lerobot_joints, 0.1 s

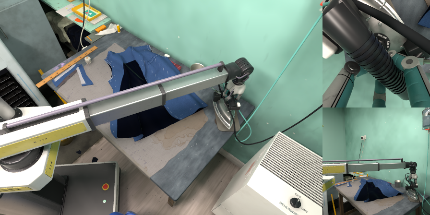R joints -17 274 274 1 -83 -94, 1020 307 924, 11 5 -99, -36 93 0, 0, tips 0 1 145, 11 3 142, 2 10 146. Torso joints 688. Camera 568 -354 1840, 5 56 -83, 100 -7 1
{"j1.pos": -17.4, "j2.pos": 273.5, "j3.pos": 273.5, "j4.pos": 0.6, "j5.pos": -83.1, "j6.pos": -93.6, "grip.pos": 0, "thumb_x.pos": 0.0, "thumb_y.pos": 0.6, "thumb_z.pos": 145.3, "index_x.pos": 11.4, "index_y.pos": 2.7, "index_z.pos": 142.1, "middle_x.pos": 1.8, "middle_y.pos": 9.9, "middle_z.pos": 145.8, "t1.pos": 688.3}

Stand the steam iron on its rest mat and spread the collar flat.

{"j1.pos": -17.4, "j2.pos": 273.5, "j3.pos": 273.5, "j4.pos": 0.7, "j5.pos": -83.1, "j6.pos": -93.6, "grip.pos": 29, "thumb_x.pos": 0.0, "thumb_y.pos": 29.4, "thumb_z.pos": 122.7, "index_x.pos": -17.6, "index_y.pos": -10.2, "index_z.pos": 120.1, "middle_x.pos": 31.8, "middle_y.pos": -18.2, "middle_z.pos": 109.0, "t1.pos": 688.8}
